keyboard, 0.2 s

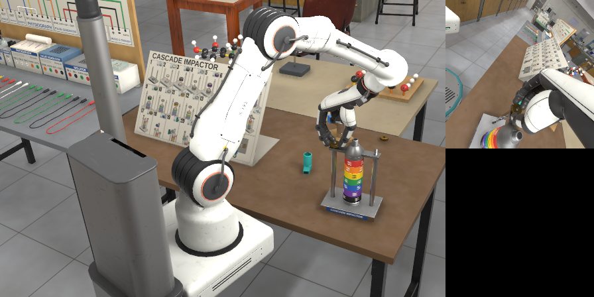R 278 854 1410, 0 100 0, -77 0 64, 18, tips 21 48 176, 34 89 178, 8 86 177, -14 57 87, -30 57 79. Base. Camera 1083, -4 52 85, 100 7 0

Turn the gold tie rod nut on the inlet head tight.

> x15 index 0 -1 0 middle 0 -1 0 ring 0 1 -3 little -1 1 -2
